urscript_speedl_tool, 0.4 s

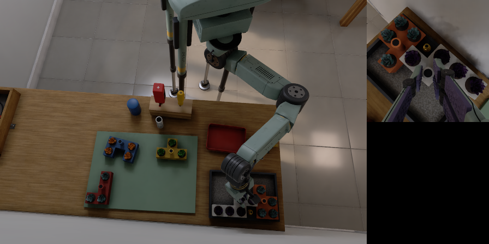R 230 979 47, 27 90 -33, -78 0 -63, 18. Base. Camera 1085, 1 94 34, 100 -1 0

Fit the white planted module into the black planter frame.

speedl(in_tool([-0.010, 0.001, 0.022, 0.00, 0.00, 0.00]), a=5)
rq_move(255)
set_base([0.000, 0.000, 0.000])
